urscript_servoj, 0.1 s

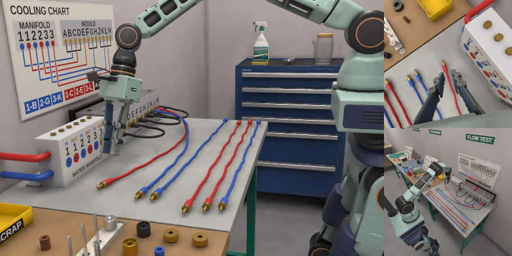R joints -1 58 30 71 -13 43 -47, 650 271 94, 11 31 -94, 94 -34 0, 23. Torso joints 432. Base. Camera 185 1081 398, 28 -92 -28, -96 -28 -3
servoj([-0.0140, 1.0187, 0.5166, 1.2448, -0.2344, 0.7541, -0.8119])
rq_move(213)
set_torso([0.432])
set_base([0.000, 0.000, 0.0000])

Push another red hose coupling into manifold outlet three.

servoj([-0.0558, 1.0652, 0.5340, 1.1944, -0.2462, 0.7647, -0.8461])
set_base([0.000, 0.000, -0.0001])
